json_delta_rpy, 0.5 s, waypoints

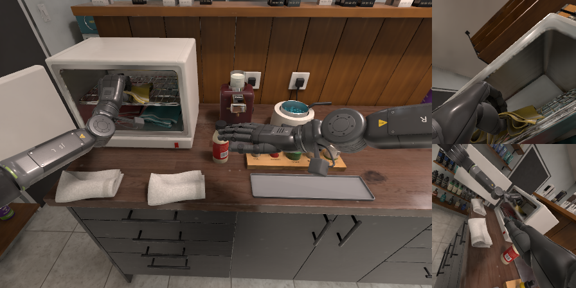R 458 -89 1074, 17 30 -94, 47 81 34, 30, tips 56 104 74, 27 143 97, 4 153 102, -18 144 97, -40 123 85. L 750 295 1150, 94 -2 -34, -34 1 -94, 0, tips 9 -25 126, 20 -36 104, 5 -38 102, -10 -43 56, -22 -42 51. Base. Head 0 39. Camera 84 0 1446, 77 0 -64, 0 -100 0

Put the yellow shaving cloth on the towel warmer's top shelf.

{"right": {"position": {"x": -0.3, "y": 0.3, "z": 0.1}, "rotation": {"roll": 0.1, "pitch": -0.1, "yaw": 0.2}, "thumb": {"thumb_x": -0.2, "thumb_y": 0.2, "thumb_z": 1.0}, "index": {"index_x": -0.2, "index_y": 0.0, "index_z": -0.4}, "middle": {"middle_x": 0.0, "middle_y": 0.1, "middle_z": -0.1}, "ring": {"ring_x": 0.0, "ring_y": -0.1, "ring_z": 0.1}, "little": {"little_x": 0.3, "little_y": -0.4, "little_z": 0.6}}, "left": {"position": {"x": 11.3, "y": -1.3, "z": -0.3}, "rotation": {"roll": 0.0, "pitch": 0.0, "yaw": -0.5}, "thumb": {"thumb_x": 3.0, "thumb_y": -12.8, "thumb_z": -2.0}, "index": {"index_x": -0.7, "index_y": 2.8, "index_z": -1.7}, "middle": {"middle_x": 0.0, "middle_y": 2.3, "middle_z": -0.9}, "ring": {"ring_x": -0.1, "ring_y": 0.3, "ring_z": 0.4}, "little": {"little_x": 0.5, "little_y": 0.2, "little_z": 0.6}}, "base": {"forward": -0.3, "left": -0.3, "turn_left": 0.0}, "head": {"pan": 0.1, "tilt": -0.1}}
